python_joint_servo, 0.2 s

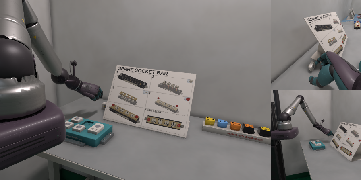R joints -68 55 -27 109 79 -29 43, 533 281 99, 58 41 -70, 58 -82 0, 29, tips 15 16 124, 15 77 126, 7 44 74, -10 40 66, -22 39 59. Torso joints 746. Base. Camera -75 -465 412, 76 59 -28, 62 -78 5
arm.servo_j([-1.187, 0.964, -0.478, 1.894, 1.386, -0.500, 0.745])
arm.gripper.move(0.029)
arm.move_thumb(0.015, 0.016, 0.124)
arm.move_index(0.015, 0.077, 0.126)
arm.move_middle(0.007, 0.044, 0.074)
arm.move_ring(-0.010, 0.040, 0.066)
arm.move_little(-0.022, 0.039, 0.059)
torso.move(0.746)
base.move(0.000, 0.000, 0.000)

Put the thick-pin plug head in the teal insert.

arm.servo_j([-1.162, 1.023, -0.450, 1.793, 1.643, -0.543, 0.575])
arm.gripper.move(0.028)
arm.move_thumb(0.015, 0.017, 0.124)
arm.move_index(0.015, 0.076, 0.126)
arm.move_little(-0.021, 0.039, 0.059)
